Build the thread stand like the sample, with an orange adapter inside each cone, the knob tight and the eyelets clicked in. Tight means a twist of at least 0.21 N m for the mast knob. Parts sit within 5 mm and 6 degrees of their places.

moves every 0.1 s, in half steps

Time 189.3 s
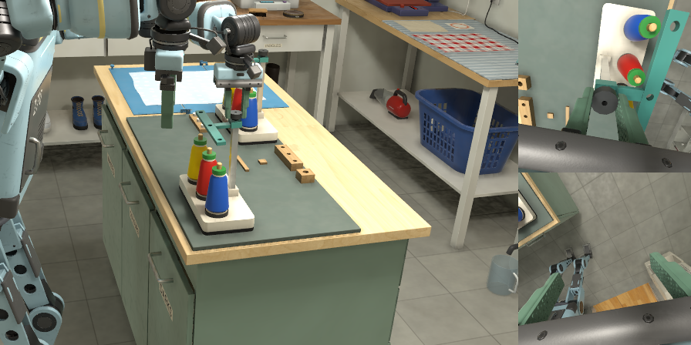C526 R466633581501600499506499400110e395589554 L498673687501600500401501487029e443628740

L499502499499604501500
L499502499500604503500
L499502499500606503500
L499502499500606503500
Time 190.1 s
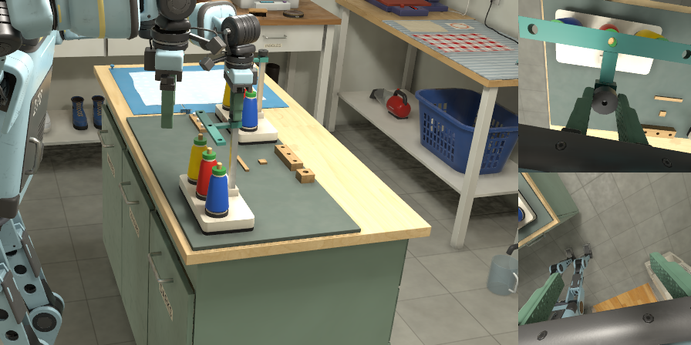C526 R466633581501600499506499400110e395589554 L498673687501600500487500599029e443629740

L499502499500606503500
L499502499499606501500
L499502499499598501500
L499502499499560501500
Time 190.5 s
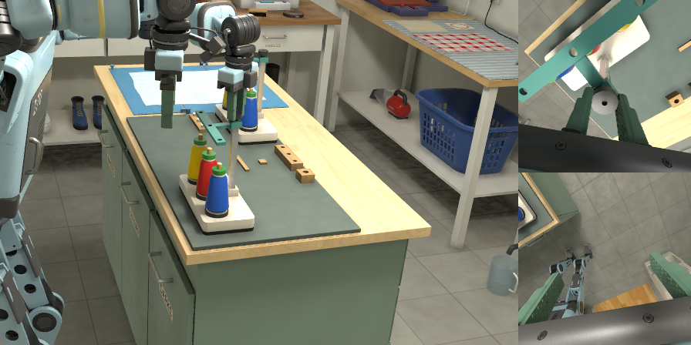C526 R466633581501600499506499400110e395589554 L498673687501600500556499583029e443630740

L499502499499522501500
hold
hold
L499502499499498501513
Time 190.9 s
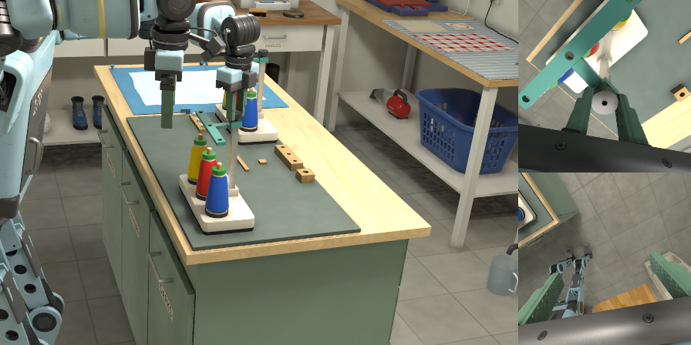C526 R466633581501600499506499400110e395589554 L498673687501600500560499580029e443630740

hold
L500500500
hold
L501498501499492501500
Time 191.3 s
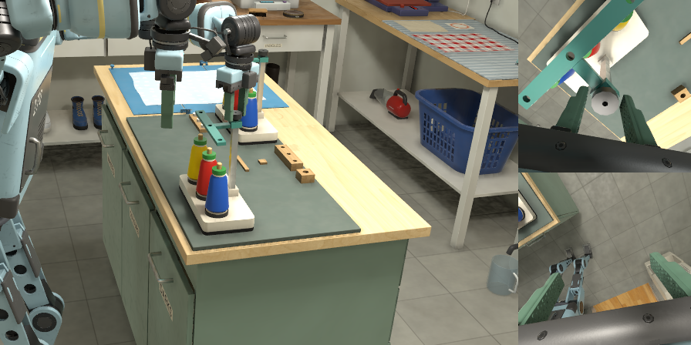C526 R466632581501600499506499400110e394589554 L498673687501600500559500581042e443630740

L500500500500454500500
L500500500500412500500
L500500500500394500500
L500500500500390500500
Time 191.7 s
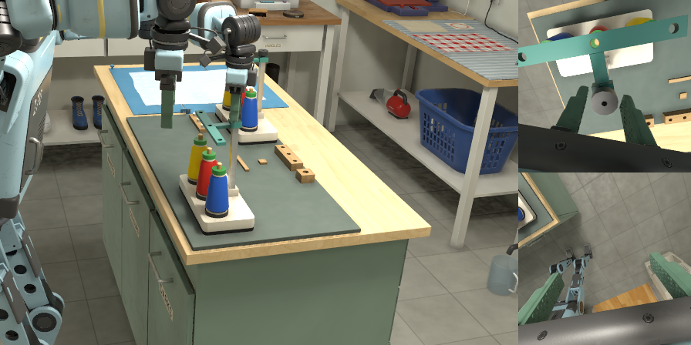C526 R466633581501600499506499400110e394589554 L498673687500600500499500600042e443630740

L500500500500390500500
L500500500500390500500
L500502500500390500500
L500502500500388500500
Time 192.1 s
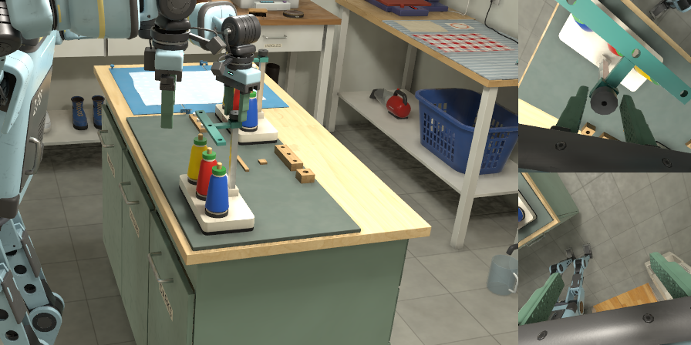C526 R466633581501600499506499400110e395589554 L498673687500600500426500567042e443629740

L500500500500390500500
L500500500500390500500
L500500500500390500500
L500500500500390500500
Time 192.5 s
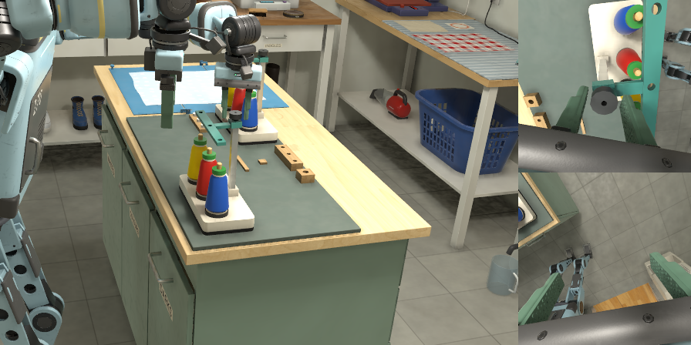C526 R466633581501600499506499400110e395589554 L498673687500600500400500491042e443629740

L500500500500388500500
L500500500500388500500
L500500500500390500500e499490501
L500500500500390500500
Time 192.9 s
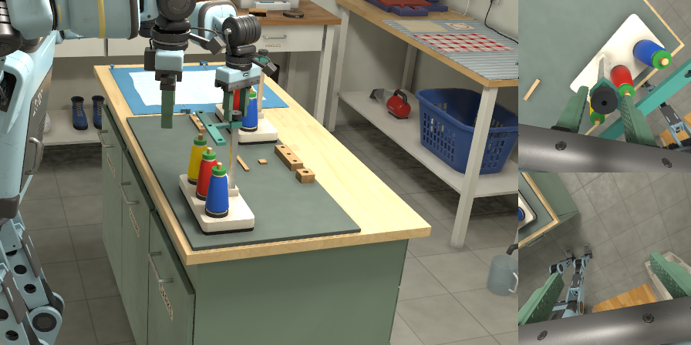C526 R466633581501600499506499400110e395589554 L498673687500600500439500421042e443628740

L500500500500390500500
L500500500500390500500
L500500500500390500500
L500500500500390500500
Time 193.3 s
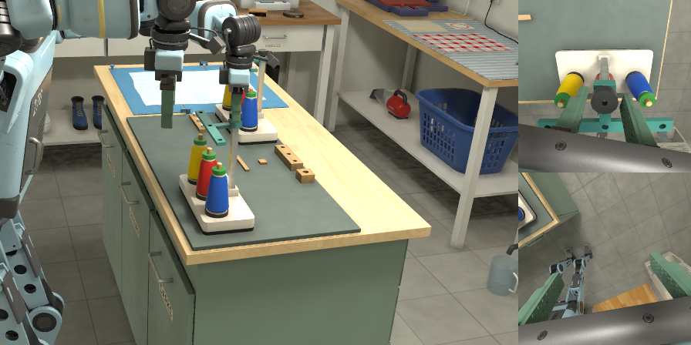C526 R466633581501600499506499400110e395589554 L498673687500600499517499402042e442627740

L500500500500388500500
L500500500500390500500
L500500500500390500500
L500500500500390500500
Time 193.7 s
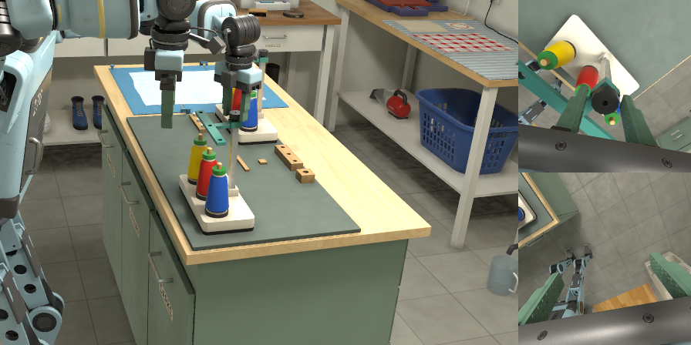C526 R466633581501600499506499400110e395589554 L498673687501600499584499446042e442626740

L500500500500390500500
L500500500500394500500
L500500500500422500500
L500500500500454500500
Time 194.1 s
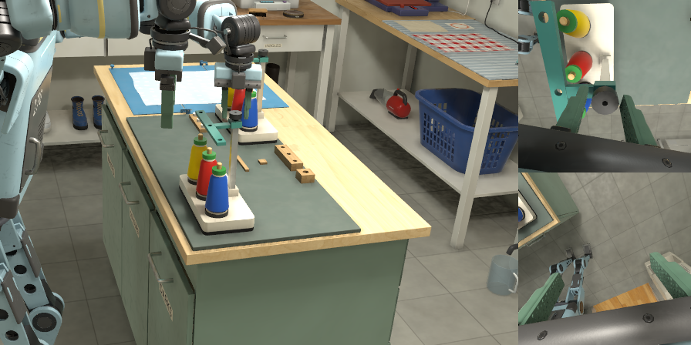C526 R466633581501600499506499400110e395589554 L498673687501600500600499506042e442625740

L500500500500480500500
hold
hold
L500500500500500500460
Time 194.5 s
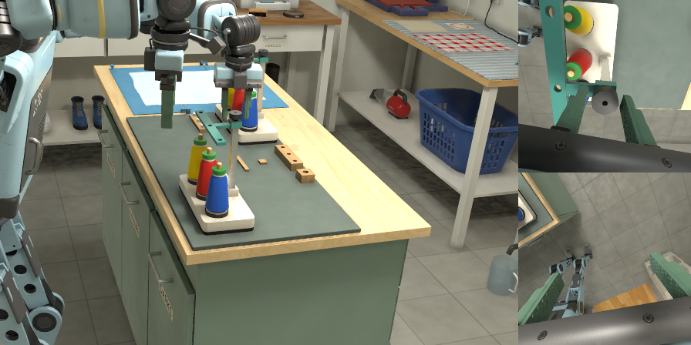C526 R466633581501600499506499400110e395589554 L498673687501600500599499515042e442625740

L500500500500500500460
L500500500500500500463
hold
L500500500500506500500
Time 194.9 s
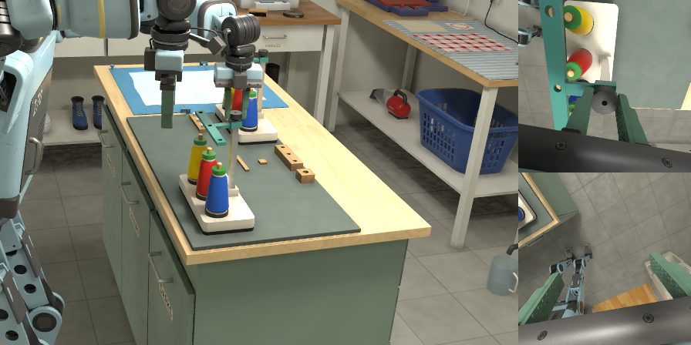C526 R466633581501600499506499400110e395589554 L498673687501600500599499515029e442625740

L500500500501544501500
L500500500501584501500
L500500500500600500500
L500500500500604500500
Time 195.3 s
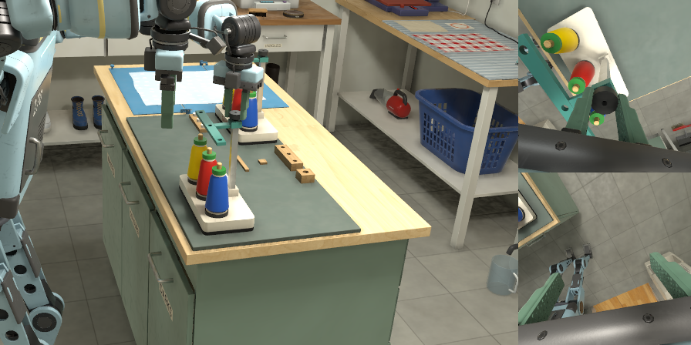C526 R466633581501600499506499400110e395589554 L498673687501600500594499465029e442626740

L499500499499606501500
L499500499499604501500
L499500499499604501500
L499500499499606501500
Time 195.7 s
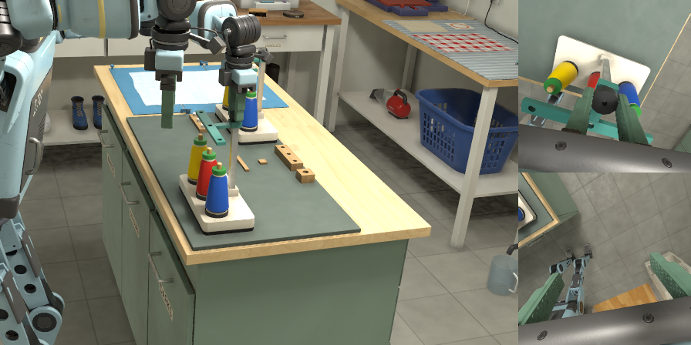C526 R466633581501600499506499400110e395589554 L498673687501600500532500405029e442627740

L499500499499606501500
L499500499499604501500
L499500499499604501500
L499500499499606501500
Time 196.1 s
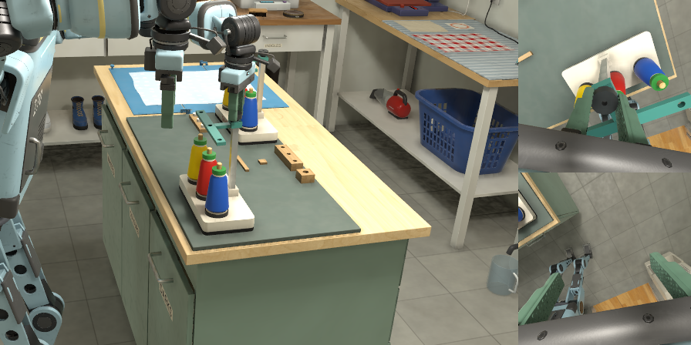C526 R466633581501600499506499400110e395589554 L498673687501600501456501410029e442627740

L499500499497606503500
L499500499497606503500
L499500499499604501500
L499500499499604501500
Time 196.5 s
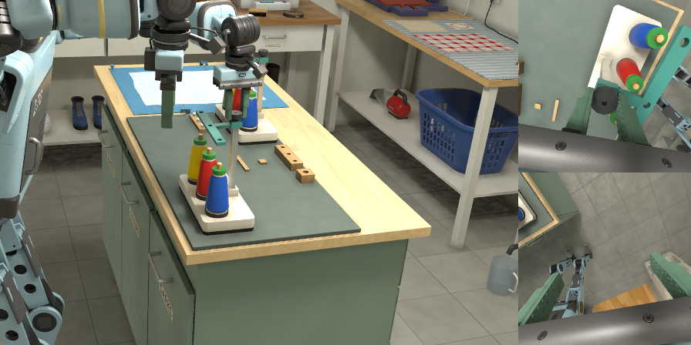C526 R466633581501600499506499400110e395589554 L498673687502600501405502468029e443628740

L499500499497604503500
L499500499499606504500
L499500499500606503500
L497500500500604503500
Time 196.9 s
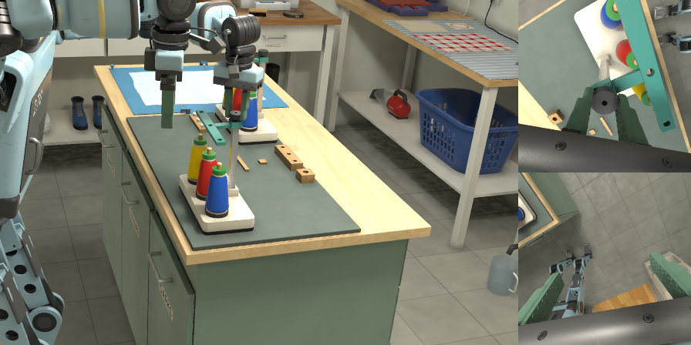C526 R466633581501600499506499400110e395589554 L499673687501600500410501545029e443629740

L497500500499604501500
L497500500500606503500
L499502499500606503500
L499502499500606503500
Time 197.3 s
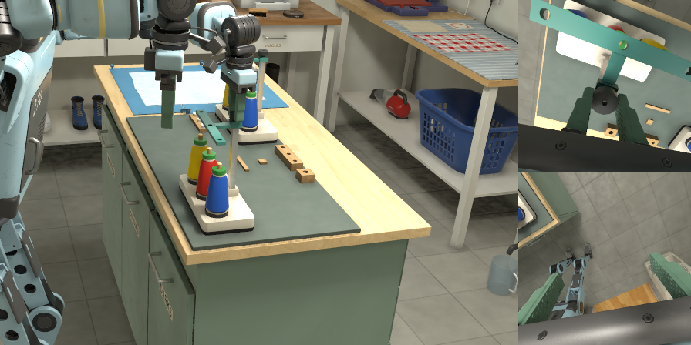C526 R466633581501600499506499400110e395589554 L499673687501600500468500595029e443629740

L497502500500604503500
L497500500500606503500
L497500500500606503500
L497502500500598503500
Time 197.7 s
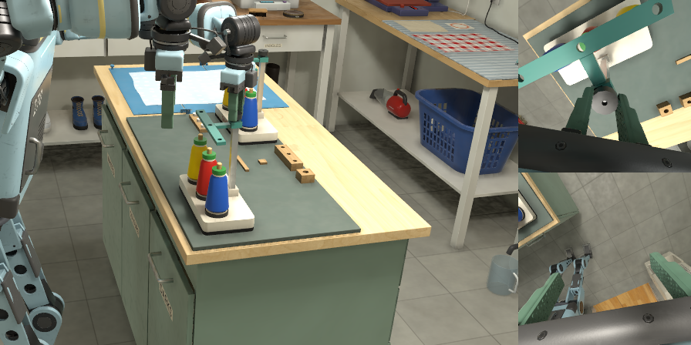C526 R466633581501600499506499400110e395589554 L498673687501600500544499590029e443630740

L497500500500560503500
L499500499500522503500
hold
hold
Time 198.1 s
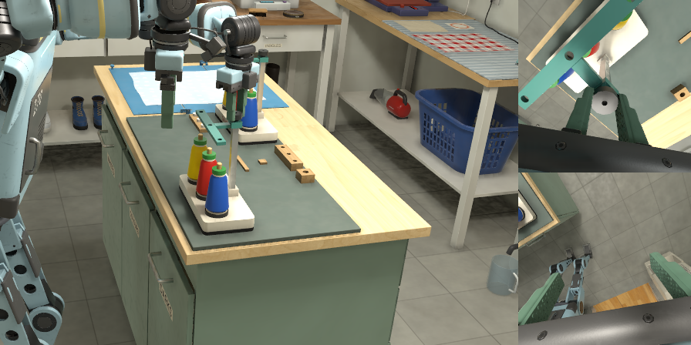C526 R466633581501600499506499400110e395589554 L498673687501600500559499580029e443630740

L499500501499500501513
hold
hold
L500500500
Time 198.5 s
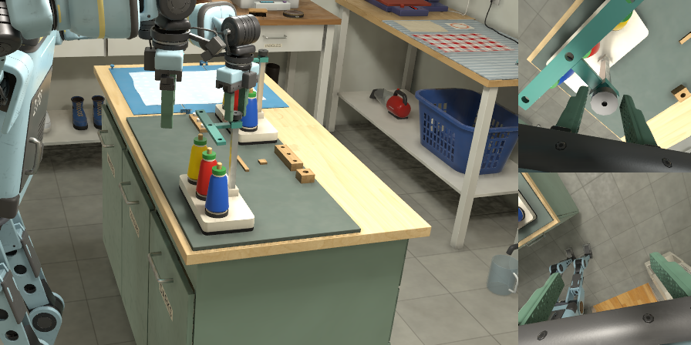C526 R466633581501600499506499400110e395589554 L498673687501600500560500580042e443630740

L500500500499492501500
L500500500500458500500
L500500500500420500500
L500500500500402500500
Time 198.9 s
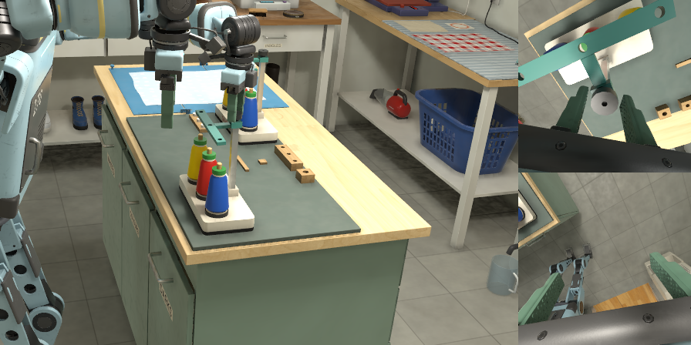C526 R466633581501600499506499400110e395589554 L498673687501600499524500597042e443630740

L500500500500398500500
L500500500500396500500
L500500500500398500500
L500500500500398500500
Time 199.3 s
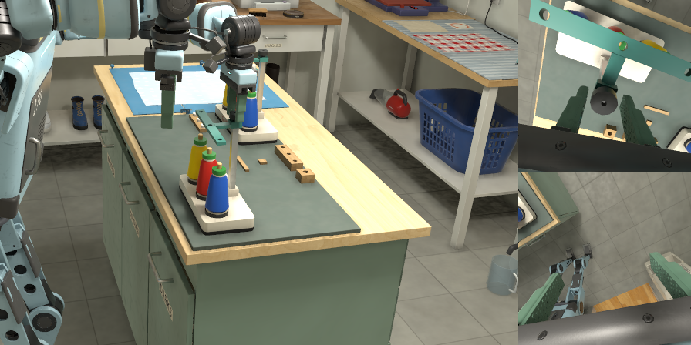C526 R466633581501600499506499400110e395589554 L498673687501600500458500591042e443629740

L500500500500398500500
L500500500500398500500
L500500500500398500500
L500500500500398500500
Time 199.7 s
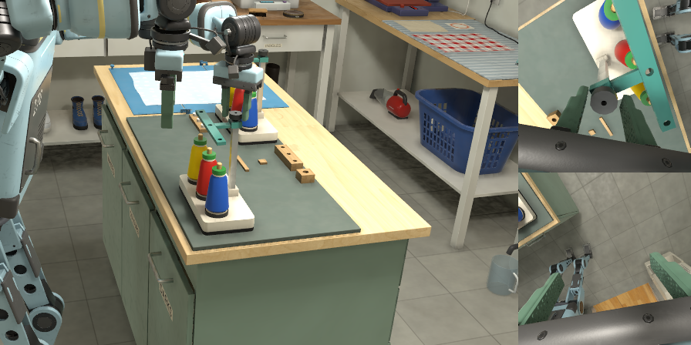C526 R466633581501600499506499400110e395589554 L498673687500600500407500536042e443629740

L500500500500398500500
L500500500500398500500
L500500500500398500500
L500500500500398500500
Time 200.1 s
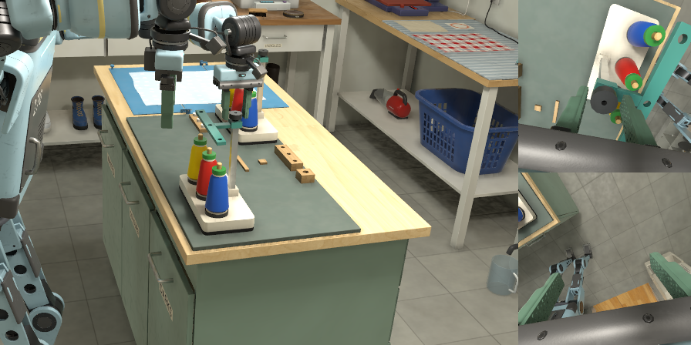C526 R466633581501600499506499400110e395589554 L498673687500600500408500462042e443629740

L500500500500398500500
L500500500500398500500e499490501
L500500500500398500500
L500500500500398500500
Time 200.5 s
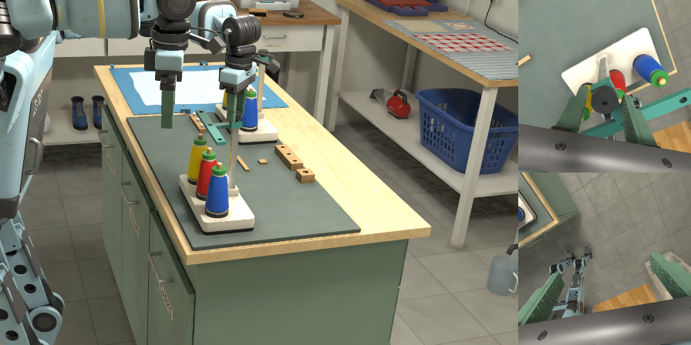C526 R466633581501600499506499400110e395589554 L498673687500600500460500408042e442627740

L500500500500398500500
L500500500500398500500
L500500500500398500500
L500500500500396500500
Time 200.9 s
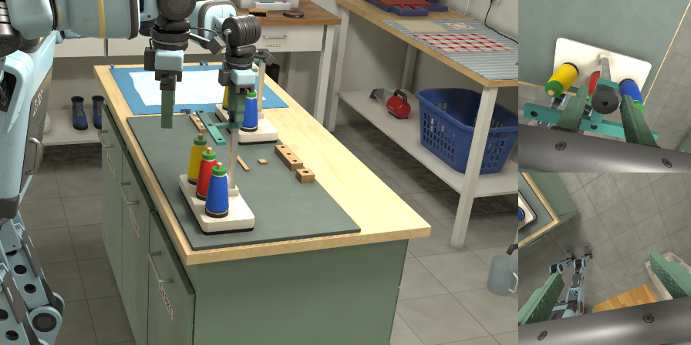C526 R466633581501600499506499400110e395589554 L498673687500600499535499406042e442627740

L500500500500402500500
L500500500500428500500
L500500500500456500500
L500500500500480500500
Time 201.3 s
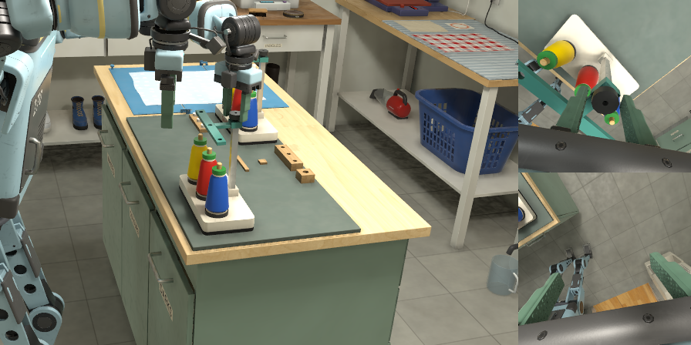C526 R466633581501600499506499400110e395589554 L498673687500600499580499440042e442626740

hold
hold
L500500500500500500460
L500500500500500500460
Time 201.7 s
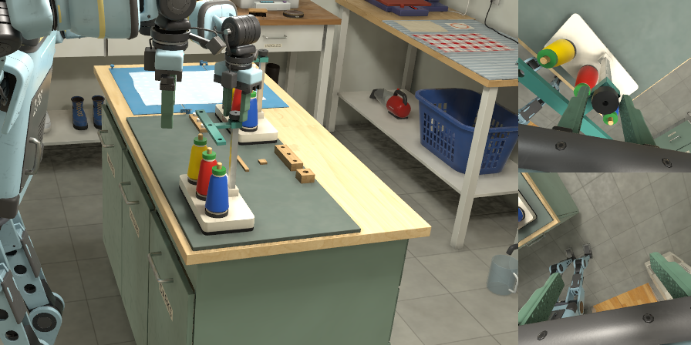C526 R466633581501600499506499400110e395589554 L498673687500600499580499440032e442626740

L500500500500500500460
hold
L500500500500506500500
L500500500500542500500
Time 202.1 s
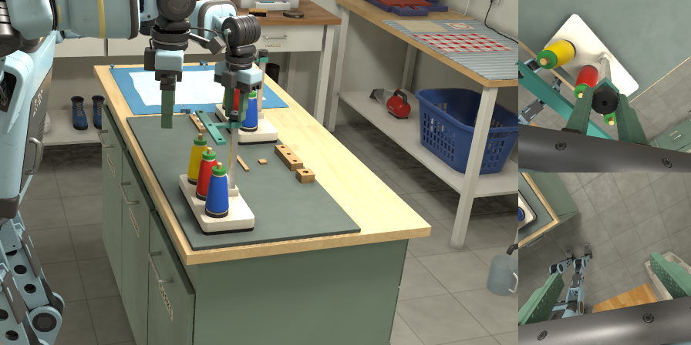C526 R466633581501600499506499400110e395589554 L498673687500600499579499439029e442626740

L500500500500580500500
L500500500500598500500
L500500500500600500500
L500500500500602500500
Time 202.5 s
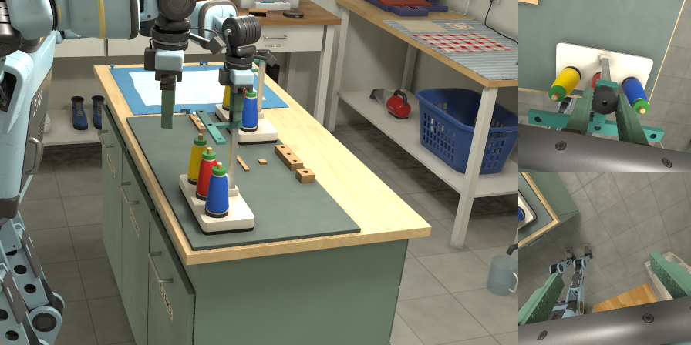C526 R466633581501600499506499400110e395589554 L498673687500600500525500403029e442627740

L499500499500602500500
L500500497499602499500
L500500497497602500500
L500500497499600501500
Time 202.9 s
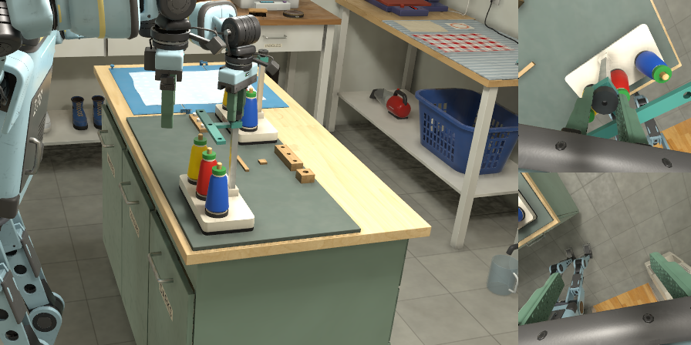C526 R466633581501600499506499400110e395589554 L498673687501600501443501418029e443628740

L500500497499600501500
L499500499496602501500
L499500499496602501500
L499500499497602503500
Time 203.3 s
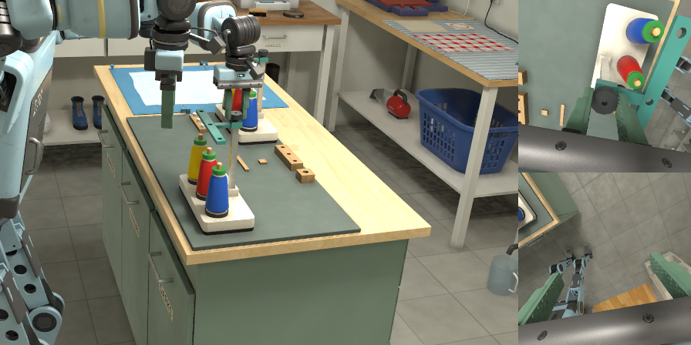C526 R466633581501600499506499400110e395589554 L498673687501600500405501470029e443628740

L499500499499600501500
L499500499499600501500
L499500499499600501500
L499500499499590501500
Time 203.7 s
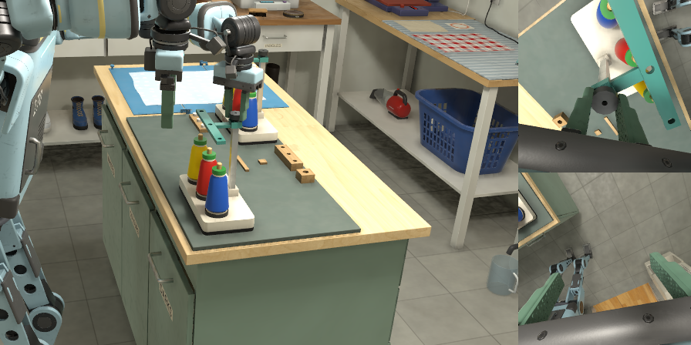C526 R466633581501600499506499400110e395589554 L498673687501600500413501550029e443629740

L499500499499578501500
L499500499499572501500
L499500499499572501500
L497500500499574501500
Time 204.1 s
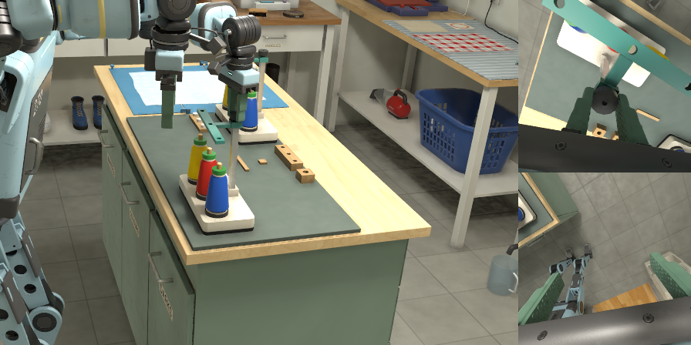C526 R466633581501600499506499400110e395589554 L499673687501600500450501587029e443629740

L496500499499570501500
L496500499499546501500
hold
L496500499500508500500
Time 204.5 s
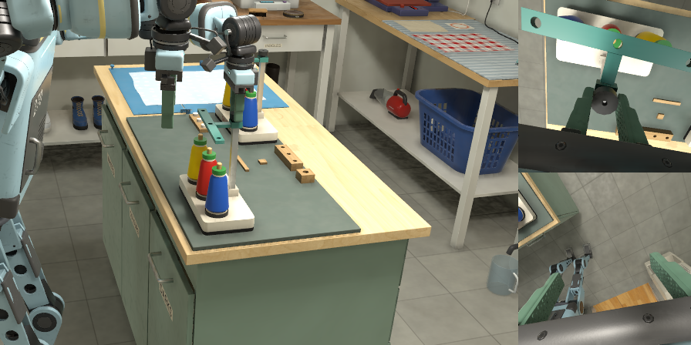C526 R466633581501600499506499400110e395589554 L499673687501600499473501596029e443629740

hold
hold
L496500499501504501513
hold
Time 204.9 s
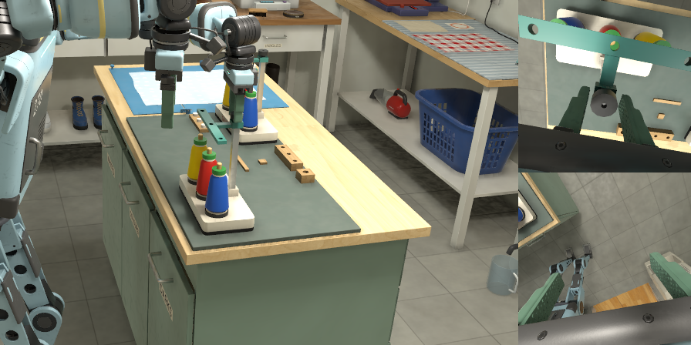C526 R466633581501600499506499400110e395589554 L498673687501600500474500597038e443629740

hold
hold
L501502501500494500500
L501500501500460500500
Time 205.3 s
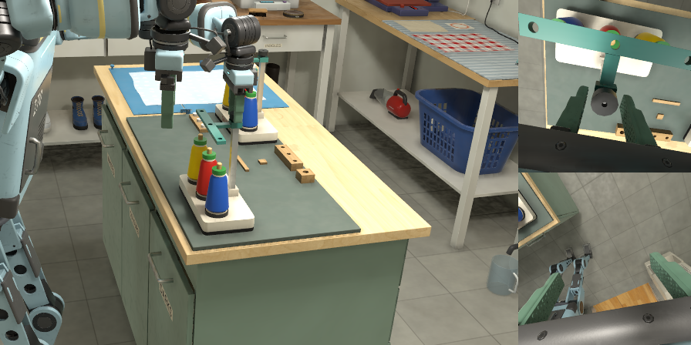C526 R466633581501600499506499400110e395589554 L498674687500600500470500595042e443629740

L500500500500422500500
L500500500500404500500
L500500500500402500500
L500500500499400499500
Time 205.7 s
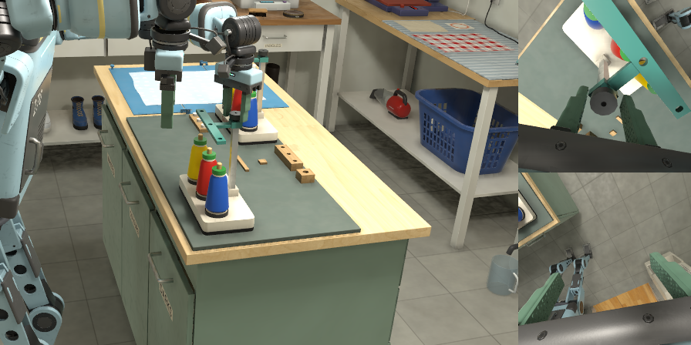C526 R466633581501600499506499400110e395589554 L498674687500600500415500553042e443629740

L500500500499400499500
L500500500500400500500
L500498500500406500500
L500500500500430500500
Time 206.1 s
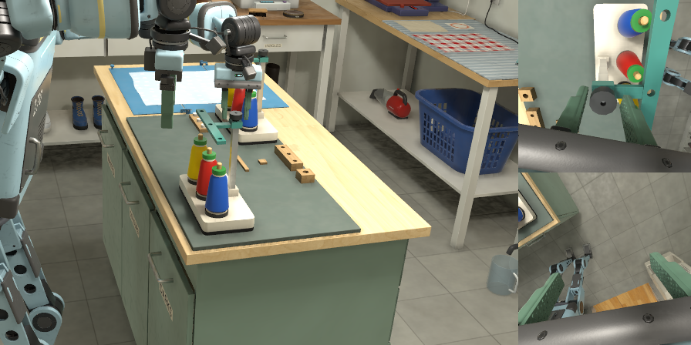C526 R466633581501600499506499400110e395589554 L498673687501600500401500486042e443629740

L500500500500456500500
L500500500500478500500
hold
hold
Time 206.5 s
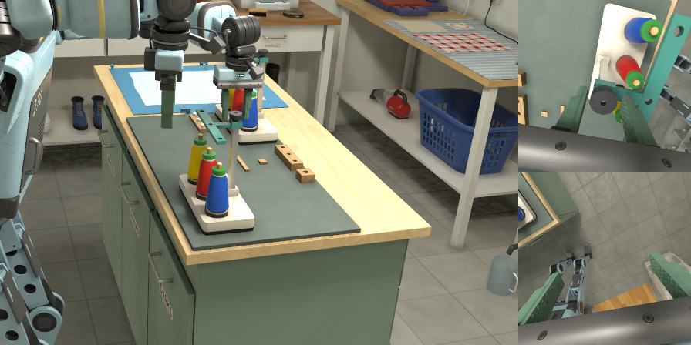C526 R466633581501600499506499400110e395589554 L498673687500600500404500471042e443629740

L500500500500502500460
L500500500500502500460
L500500500500500500463
hold
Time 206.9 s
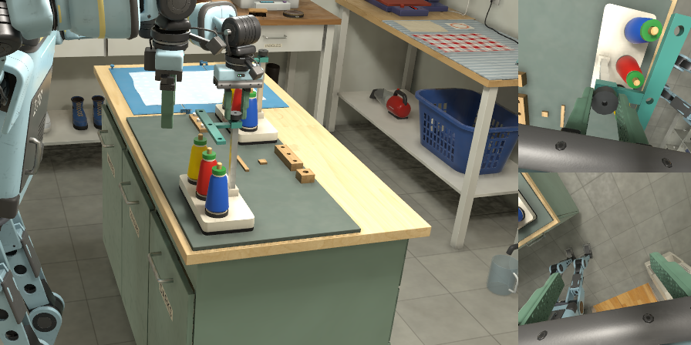C526 R466633581501600499506499400110e395589554 L498673687501600500404500472029e443629740

L500500500500508500500
L500500500500542500500
L499500499500578500500
L497500497500598500500
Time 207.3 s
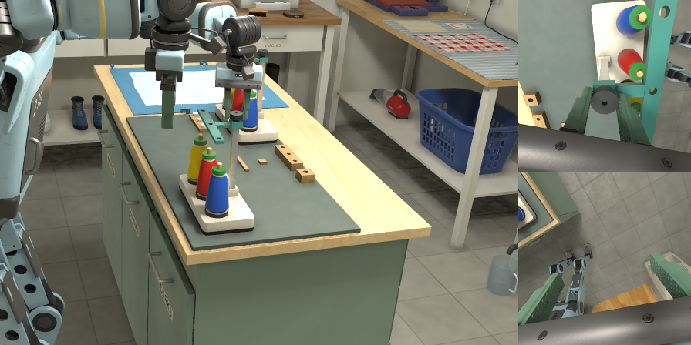C526 R466633581501600499506499400110e395589554 L499673687501600500400501508032e443629740

L496500499500604500500
L496500499500604500500
L497500500500600503500
L499500499500590503500
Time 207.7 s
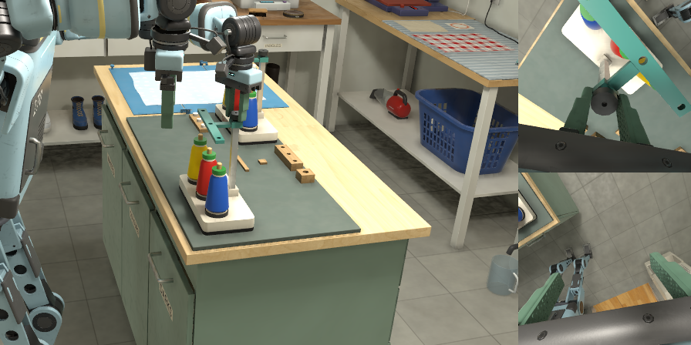C526 R466633581501600499506499400110e395589554 L499673687501600500425501566031e443629740

L499500499500582500500
L497500500500576500500
L499500501500574500500
L500500500500572500500
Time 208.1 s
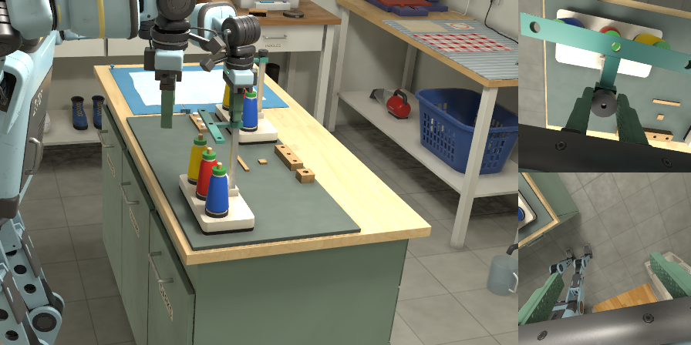C526 R466633581501600499506499400110e395589554 L498673687500600500473501596029e443630740

L501500499500566500500
L503500500500544500500
hold
hold
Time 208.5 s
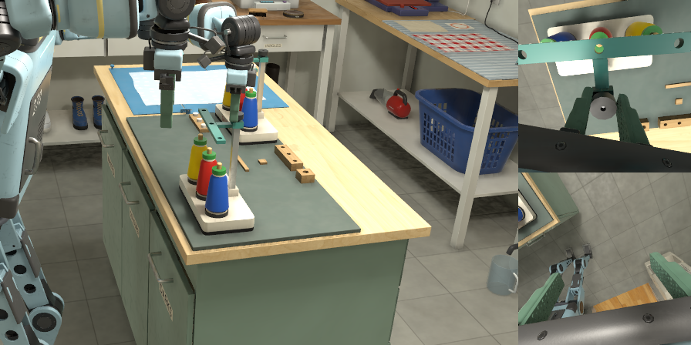C526 R466632581501600499506499400110e395589554 L498673687499600500503500600030e443630740

hold
L504500499500504497517
hold
hold
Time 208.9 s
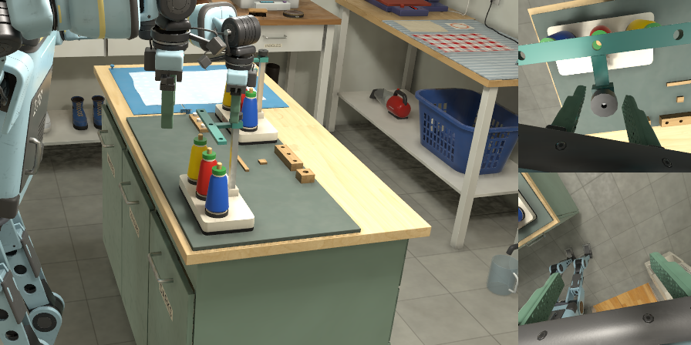C526 R466633581501600499506499400110e395589554 L498674687500600500505500600047e443630740

hold
L500500500
hold
hold
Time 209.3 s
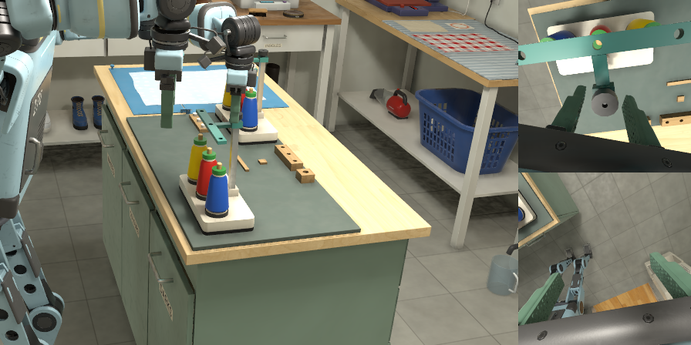C526 R466633581501600499506499400110e395589554 L498674687501600500505500600047e443630740

L500482500
L499464504
L496460527500496500500
L489472554500492500500
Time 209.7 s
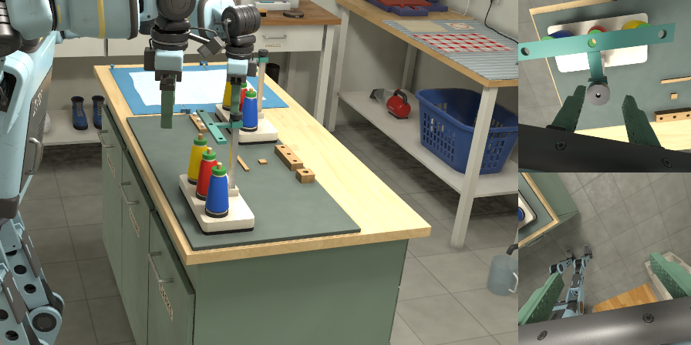C526 R466633580501600499506499400110e394589554 L498667691501600500503500600047e442627741

L483492582499488501500
L479512601499484501489
L478526608500480500500
L479530603500478500500
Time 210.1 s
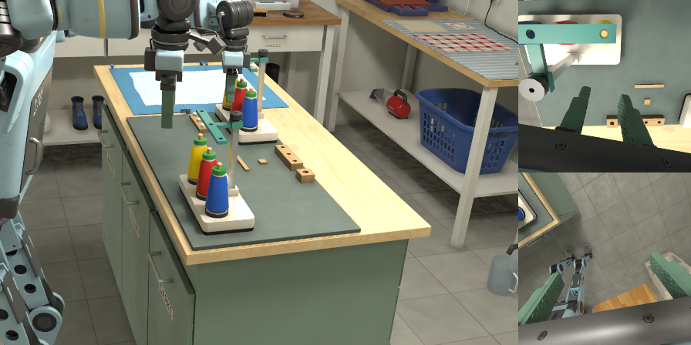C526 R466633581501600499506499400110e395589554 L493670712501600499490501600036e439629763

L479534601501476501500
L479538601501472501500e464514585
L479538601500468500500
L481536599500464500500
